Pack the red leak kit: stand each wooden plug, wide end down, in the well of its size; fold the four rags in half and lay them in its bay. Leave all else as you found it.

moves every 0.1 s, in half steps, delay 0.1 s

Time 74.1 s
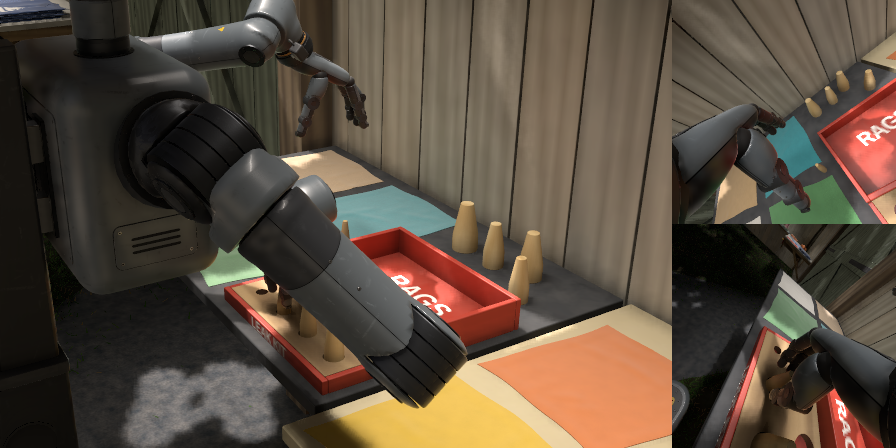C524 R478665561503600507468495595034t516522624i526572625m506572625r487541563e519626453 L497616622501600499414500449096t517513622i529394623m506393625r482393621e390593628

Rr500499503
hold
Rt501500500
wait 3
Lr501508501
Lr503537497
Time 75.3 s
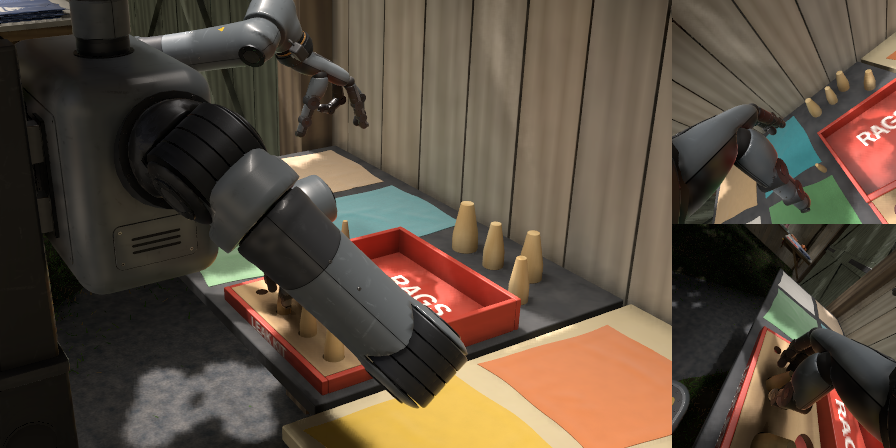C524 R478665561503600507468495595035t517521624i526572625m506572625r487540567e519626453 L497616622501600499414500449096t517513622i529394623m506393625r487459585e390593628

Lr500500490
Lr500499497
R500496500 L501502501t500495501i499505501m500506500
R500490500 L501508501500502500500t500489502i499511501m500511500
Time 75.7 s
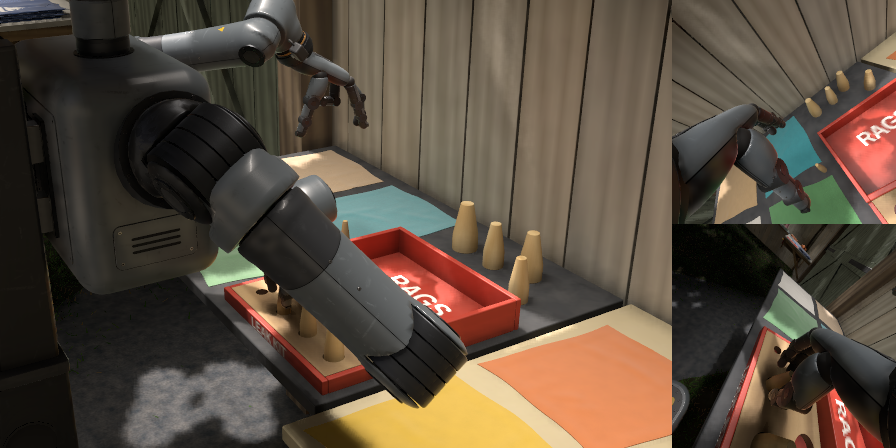C524 R478665561503600507468495595035t517521624i526572625m506572625r487540567e519626453 L497616622501600499414500449096t517513622i529394624m506393625r487460567e390593628

R500478500499500501500 L503516503501504501500t500486502i499511501m500512500
R501464501494500503500 L505528506501508501500t500489501i499512500m500512500
R506448500491500503500 L510540510500510500500i499512500m500512500
R513436499491502503500 L509552513500512500500i499511500m500512500
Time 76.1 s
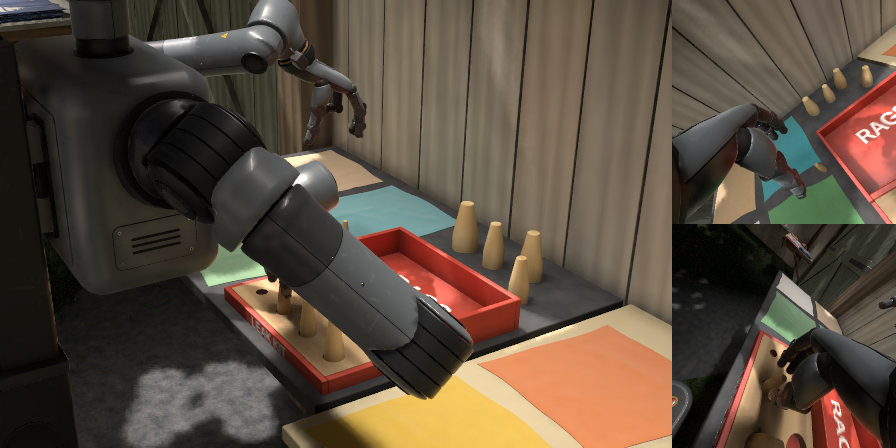C524 R478659561502600504468497595035t517521624i526572625m506572625r487540567e521624454 L498620623500600500412500453072t517498626i528410625m506408625r487459567e390594627

R536438491493510504500 L511564515500516500500t500497498i499511500m500512500
R564452481497518503500 L515574516500520500500t500492499i499512500m500512500
R586466472499524501500 L515582516500518500500t500490500i499506500m500510500
R593472468500526500500 L514582515500516500500t500488500i499506500m500505500
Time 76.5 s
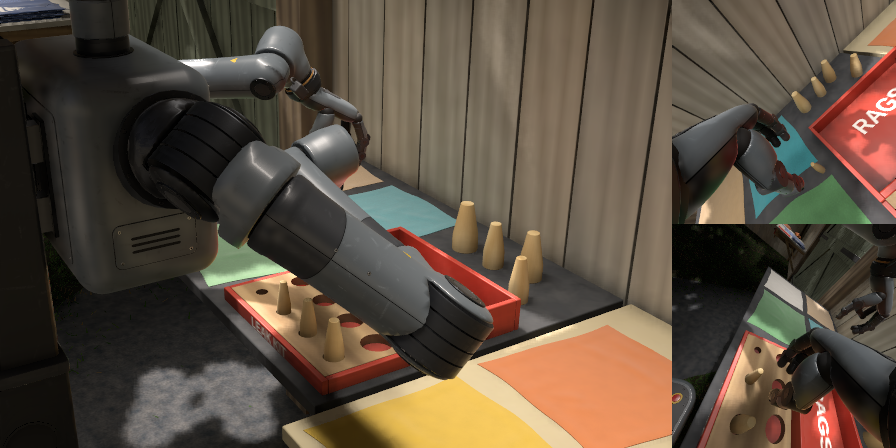C524 R488647559500600500477499597035t517521624i526572625m506572625r487540567e526618454 L501635627500600500407500464051t517492624i526424625m506424625r487459567e389598626

R590472465499526499500 L511578512500512500500t500489500m500503500
R586472463499526499500 L507570507501508499500t500498500m500502500
R585472459500528500500 L504560504501504499500t501488498i499508498m500508498r500500498
R584472455500528500500 L503548503500502500500t500497500i500500499m500501500r500501500
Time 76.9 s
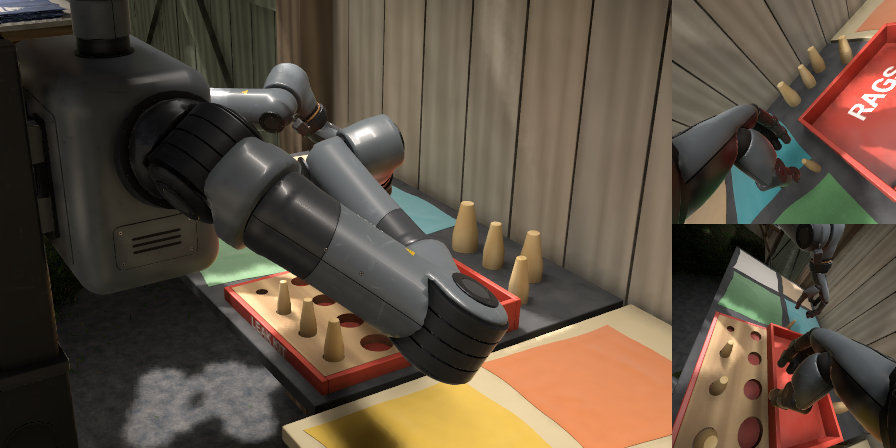C524 R508641551500600500497500600035t517521624i526572625m506572625r487540567e527610441 L503651629500600500404500472037t517482624i526429625m506429625r487459567e390605624

R582472451499528499500 L501532501t500492499i500502499m500502499r500500499
R581474446499528499500 L500520500t499502501i500496501m500496501r500500501
R580474445500528500500 L500510500
R578474446500528500500 L500504500
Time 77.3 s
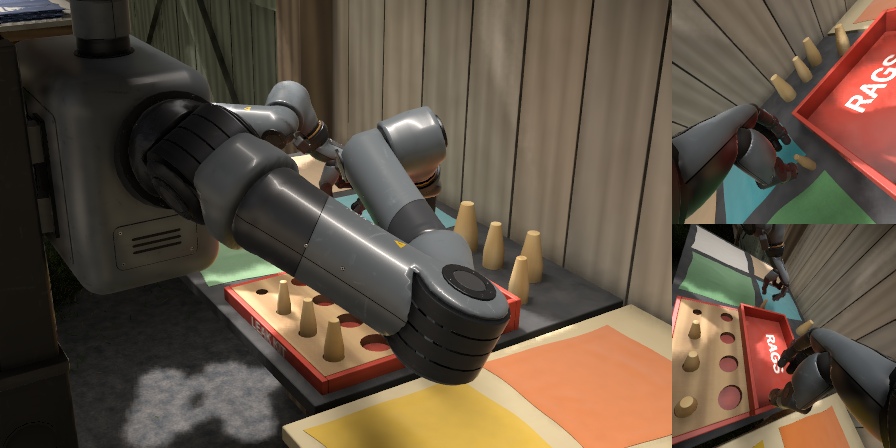C524 R526635540500600501518500598035t517521624i526572625m506572625r487540567e524602428 L504658629500600500404500473030t517477623i526430624m506430624r487460566e390608622

R578474446497528500500e483446453 Lt500501500
R580474445497528500500
R581472446499528499500
R578474446500530500500
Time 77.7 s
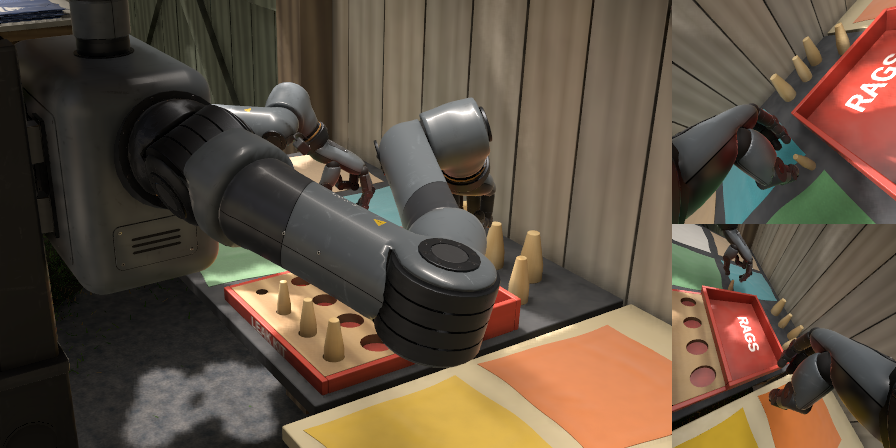C524 R543629528500600500539500592035t517521624i526572625m506572625r487540567e520590417 L504658629500600500404500473033t517478624i526429625m506429625r487460567e390609622

R575476449500528500500
R568476453500524500500
R559480461499520499500
R546484468499518499500
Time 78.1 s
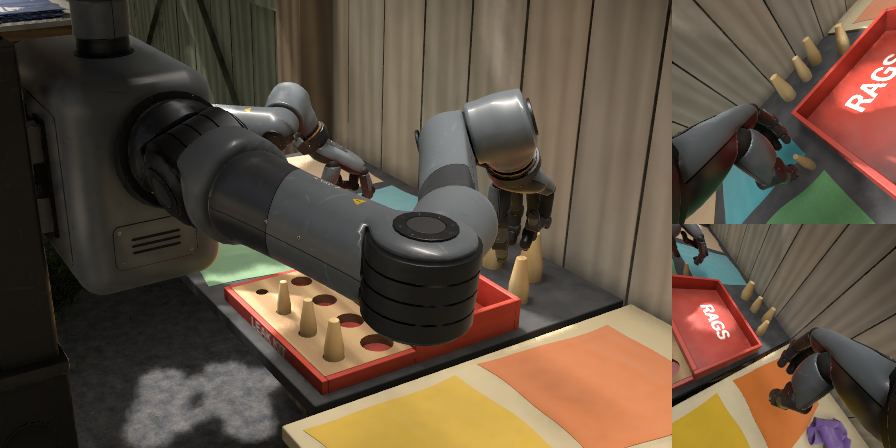C524 R559624517499600501556500583035t517521624i526572625m506572625r487540567e516582411 L504658629500600500404500473033t517478624i526429625m506429625r487460567e390609622

R535488476500514500500
R522492485500508500500
R512496492
hold
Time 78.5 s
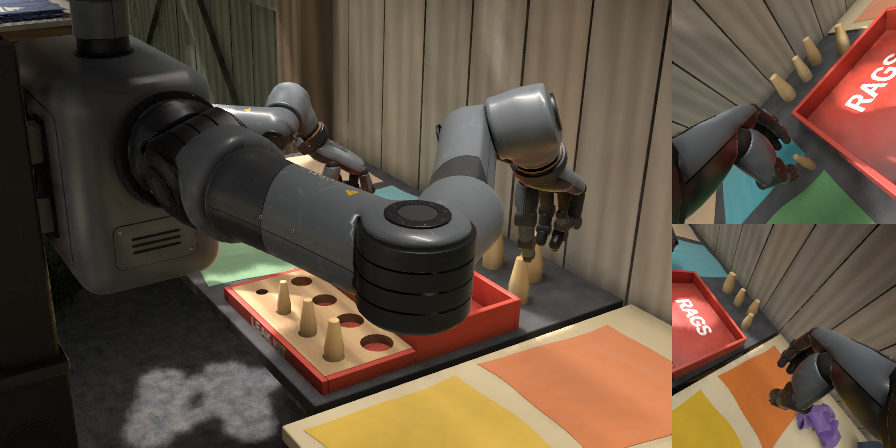C524 R566621513500600501563500578035t517521624i526572625m506572625r487540567e515579410 L504658629500600500404500473033t517478624i526429625m506428625r487460567e390609622

hold
hold
L500504500
L500508500
L500516497
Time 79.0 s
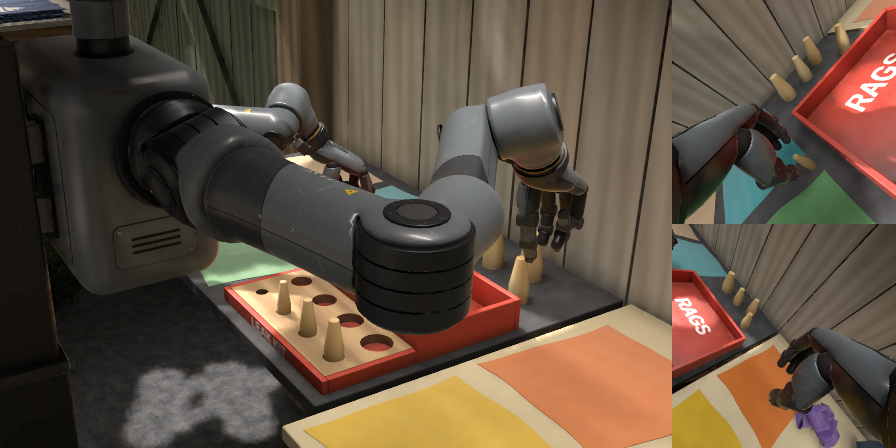C524 R566621512500600500563500578035t517521624i526572625m506572625r487540567e515579410 L504658629500600500404500473033t517478624i526429625m506428625r487460567e390609622

L500524497
L502532496
L503534497
L503532497
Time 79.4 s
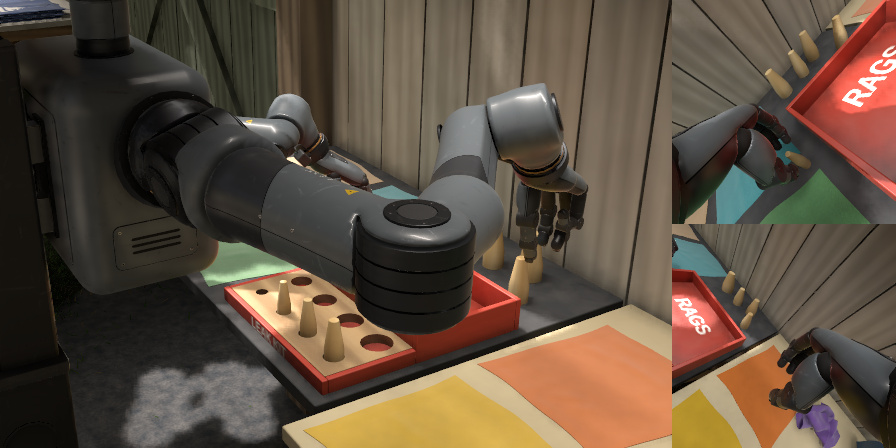C524 R566621512500600500563500578035t517521624i526572625m506572625r487540567e515579410 L504664628500600500404500472033t517478624i526429625m506428625r487460567e391611621

L500528497
L500518497
L500510500
L500506500
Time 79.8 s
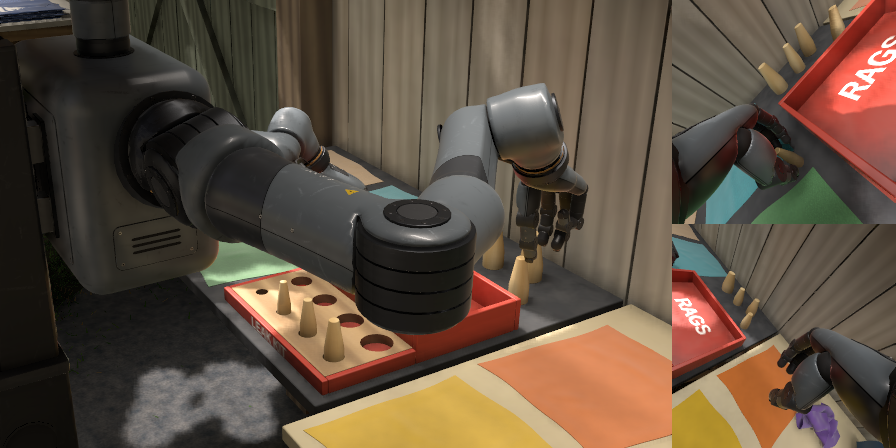C524 R566621512500600500563500578035t517521624i526572625m506572625r487540567e515579410 L504669628500600500404500472033t517478624i526429625m506428625r487460567e391614620

hold
L500500500
hold
Lt500497500i500503500m500503500
Lt500495500i500505500m500505500
Lt500495500i500505500m500505500
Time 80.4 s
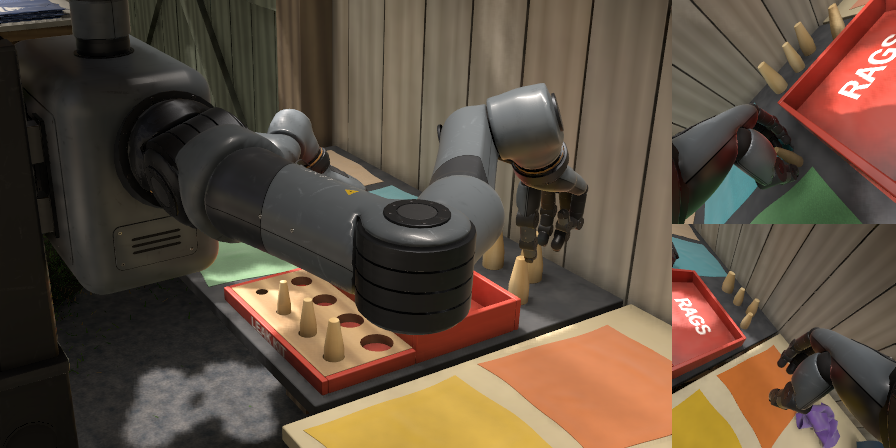C524 R566621512500600500563500578035t517521624i526572625m506572625r487540567e515579410 L504670628500600500404500472030t517477624i526430625m506430625r487460567e391614619

Lt500495500i500505500m500505500
Lt500496500i500505500m500505500
Lt500496500i500505500m500505500
Lt500496500i499505500m500505500
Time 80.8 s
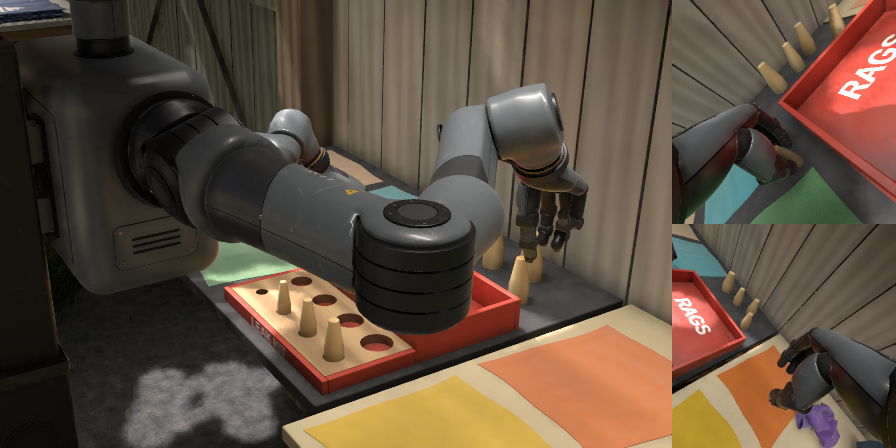C524 R566621512500600500563500578035t517521624i526572625m506572625r487540567e515579410 L504670628500600500404500472018t517471624i525437625m506437625r487460567e391614619

Lt500496500i499505500m500505500
Lt500495500i499506500m500505500
Lt500501500i500500499m500505500
Li500500499m500505499
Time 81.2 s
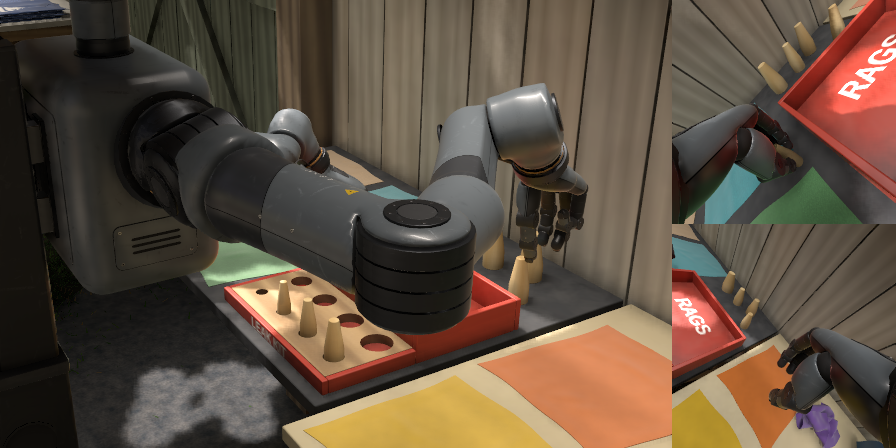C524 R566621512500600500563500578035t517521624i526572625m506572625r487540567e515579410 L504669628500600500404500472011t516469624i525440626m506443625r487460567e391614619

Lt500500499m500505500
Lt501492498i500505499m500501499
Lt501487497i499507499m500501499r500500497
Lt501490498i500506499m500500499
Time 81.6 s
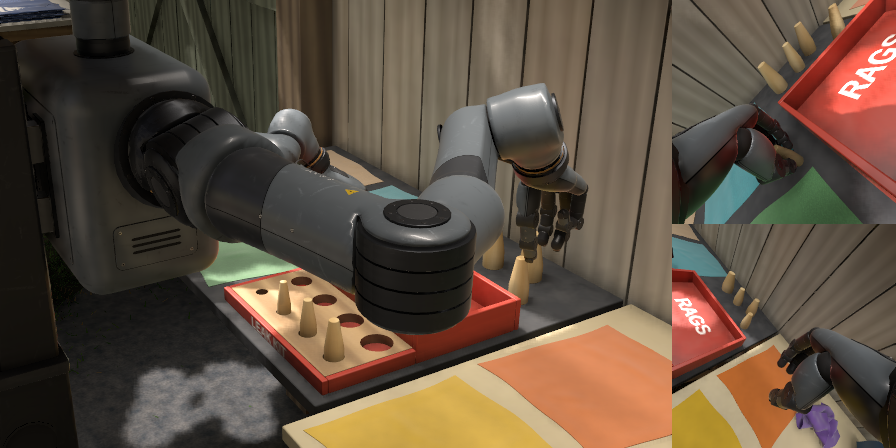C524 R566621512500600500563500578035t517521624i526572625m506572625r487540567e515579410 L504670628500600500404500472009t517469624i525441625m506446624r487460567e391614619

Lt501491498i499507498m500501499r500500497
Lm500502499r500500497
Lr500500497
Lr500500497
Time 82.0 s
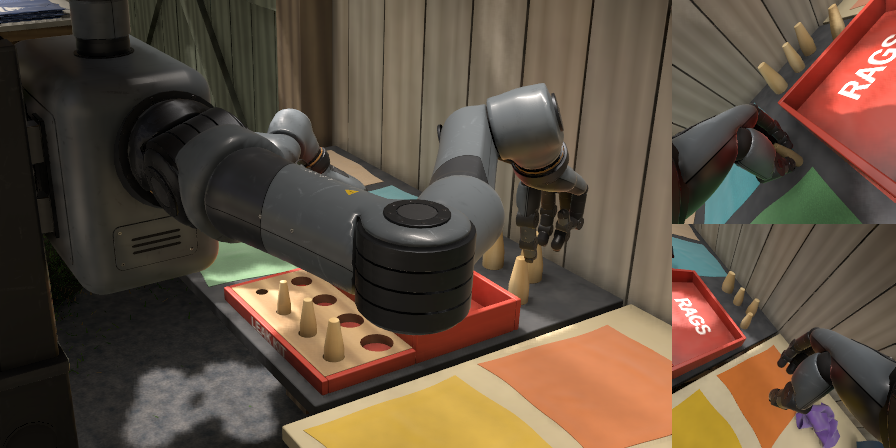C524 R566621512500600500563500578035t517521624i526572625m506572625r487540567e515579410 L504669628500600500404500472008t516467624i525440625m506446624r487460562e391614619

Lt501491498r500500497
L500494500501502501500i499508498
L499484499501504501500t502490498r500499497
L499470499500506500500
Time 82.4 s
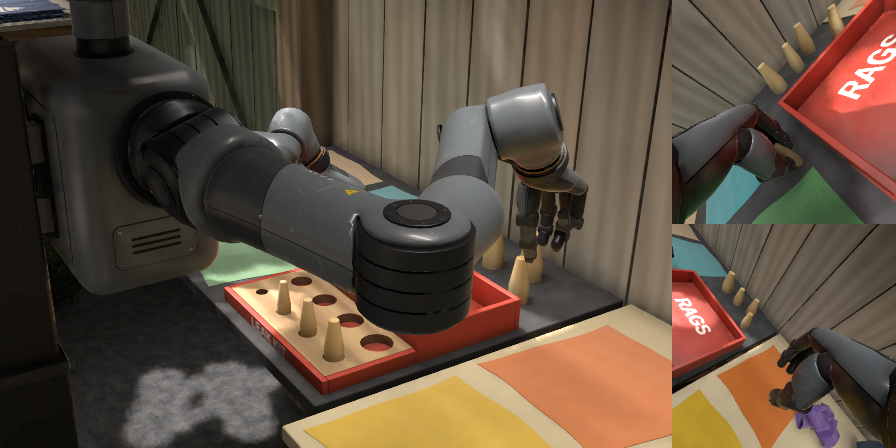C524 R566621512500600500563500578035t517521624i526572625m506572625r487540567e515579410 L504669628499600500404499473008t516467624i525440625m506446624r487460559e391614620

L499458499499510499500t502490497i499508497
L496444496500514500500r500499499
L492438491500520500500i499509497m500502499
L486450485499526499500t502489497r500499499
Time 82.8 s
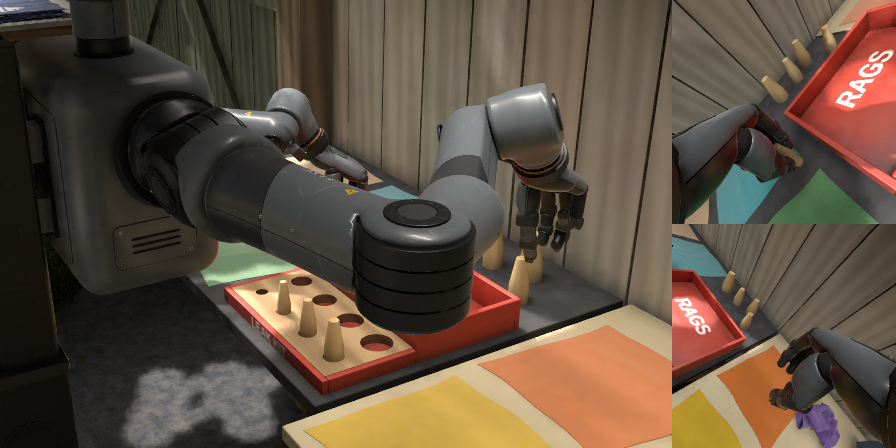C524 R566621512500600500563500578035t517521624i526572625m506572625r487540567e515579410 L503659627500600500402500482008t516467624i525440625m506446624r487458557e390609622

L481468477499532499500
L478484471500534500500e481458509
L476492471500534500500
L476498471497534500500
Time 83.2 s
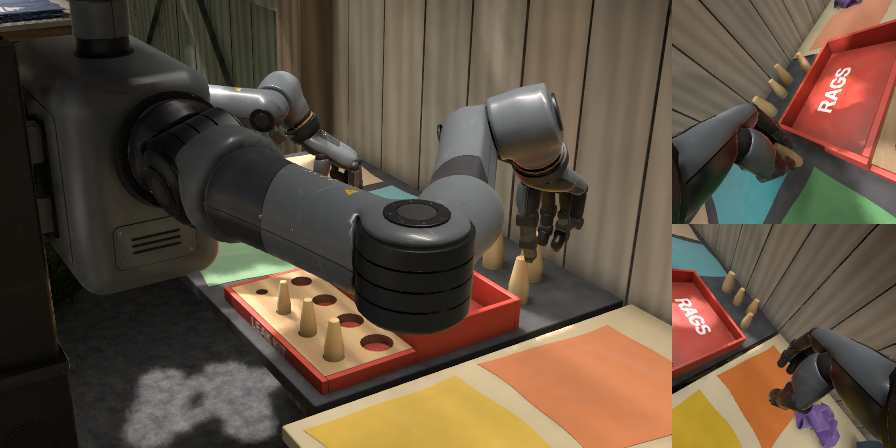C524 R566621512500600500563500578035t517521624i526572625m506572625r487540567e515579410 L499653622501600501400501506007t516467624i525440625m506446624r486457556e386599625

L476500468497536500500
L476500468500536500500
L474500469500534500500
L474500469497534500500
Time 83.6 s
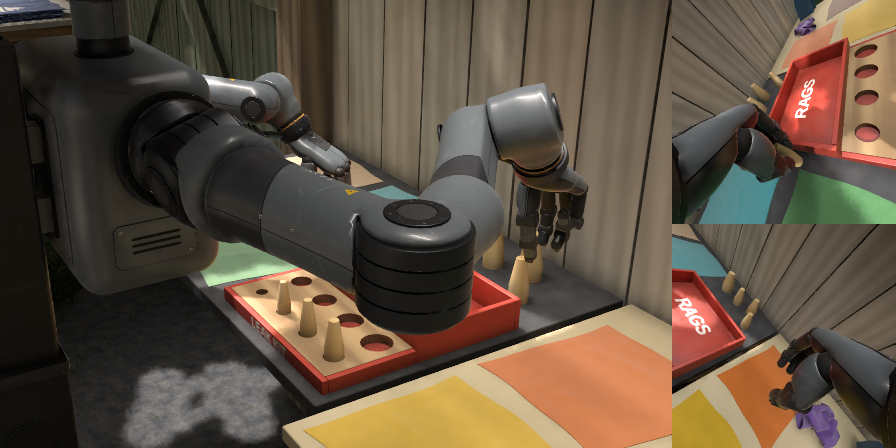C524 R566621512500600500563500578035t517521624i526572625m506572625r487540567e515579410 L494653615501600501405501532007t516467624i525440625m506446624r486457556e383593625

L476500468497534500500
L477500469499534501500
L476500468499534501500
L476500468499534499500
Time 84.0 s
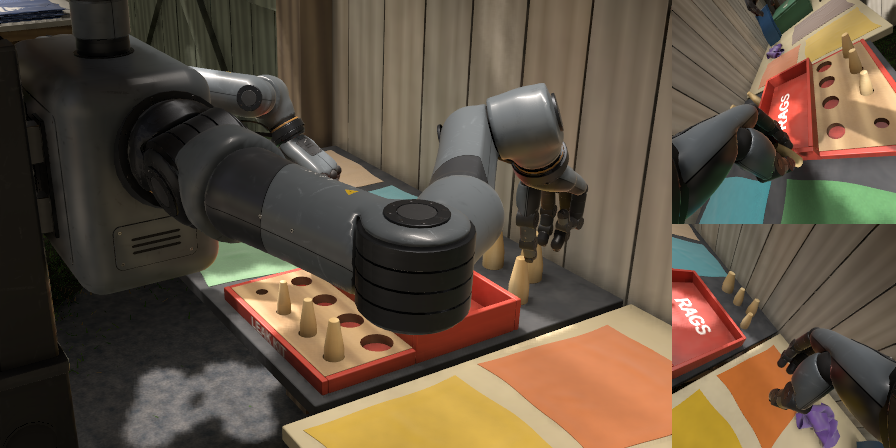C524 R566621512500600500563500578035t517521624i526572625m506572625r487540567e515579410 L489653608502600499416502555007t516467624i525440625m506446624r486457556e382590625

L474502469499534499500t503489497i499510496
L474500469497536500500
L474502467499536501500
L474504464499534501500
